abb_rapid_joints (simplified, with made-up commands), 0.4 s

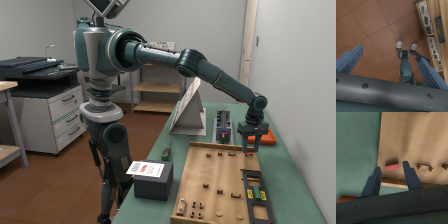R joints 79 79 -118 53 -66 59 86, 335 -683 44, 0 0 -100, -89 46 0, 42. L joints -31 114 31 121 107 -78 42, 367 327 270, 0 0 -100, 0 -100 0, 110. Torso joints 511. Base. Camera -459 -1138 532, 58 73 -35, 78 -62 -1
T_ROB_R: MoveAbsJ [79.2,79.0,-117.9,53.2,-66.0,58.7,85.5], v10, fine, tool0;
T_ROB_R: g_MoveTo 42.1;
T_ROB_L: MoveAbsJ [-30.7,113.5,31.4,120.9,106.7,-78.5,41.5], v10, fine, tool0;
T_ROB_L: g_MoveTo 110.0;
Set_torso [510.5];
Set_base [0.0,0.0,0.0];

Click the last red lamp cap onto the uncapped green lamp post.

T_ROB_R: MoveAbsJ [75.7,77.0,-118.0,50.8,-62.8,56.6,83.9], v40, fine, tool0;
Set_base [0.1,0.1,0.0];
